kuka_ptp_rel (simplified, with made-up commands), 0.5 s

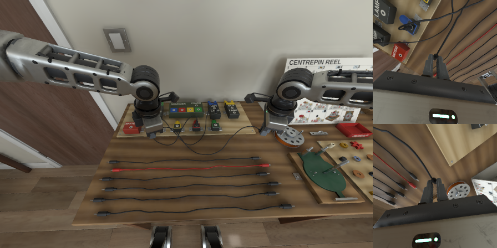R joints 104 60 -115 114 81 -79 -14, 421 -293 103, 12 -15 -98, 92 -35 16, 10. L joints 107 30 -114 114 90 -78 17, 399 123 117, 11 15 -98, -90 -41 -16, 10. Torso joints 412. Base. Head 0 47. Camera 120 0 464, 68 0 -73, 0 -100 0

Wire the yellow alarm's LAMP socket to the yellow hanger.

R: PTP_REL {A1 -6.67, A2 4.59, A3 7.32, A4 -9.40, A5 11.18, A6 22.18, A7 -2.71}
R: GRIP(0.4)
L: PTP_REL {A1 -4.44, A2 6.84, A3 4.60, A4 2.39, A5 -12.84, A6 19.43, A7 14.69}
L: GRIP(0.2)
SET_torso({t1 2.0})
